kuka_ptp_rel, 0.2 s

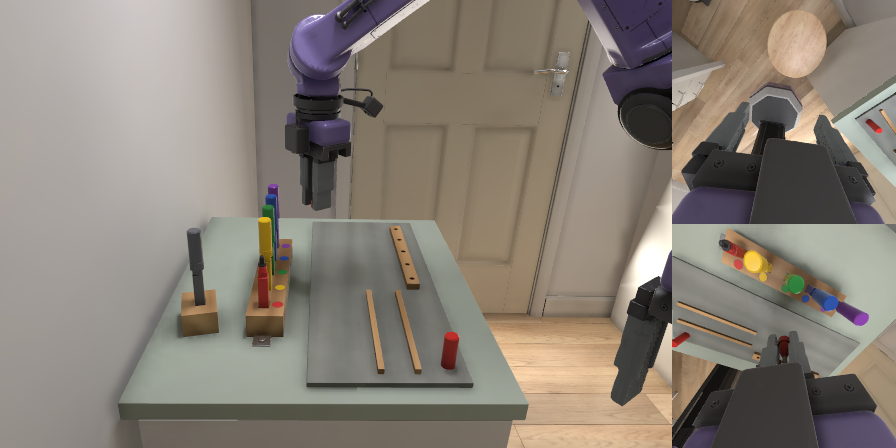R joints 152 19 -34 93 19 -62 -25, 439 -541 149, 0 0 -100, 4 -100 0, 17. L joints 142 -4 40 91 -5 -69 67, 475 -7 165, 0 0 -100, 0 -100 0, 94. Torso joints 694. Camera 834 57 421, -54 -74 -40, -82 58 3

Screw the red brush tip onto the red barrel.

R: PTP_REL {A1 -3.34, A2 -0.76, A3 4.65, A4 -7.08, A5 1.21, A6 -5.56, A7 1.54}
R: GRIP(0.0)
L: PTP_REL {A1 -0.06, A2 -0.02, A3 -0.01, A4 -0.08, A5 0.01, A6 -0.04, A7 -0.01}
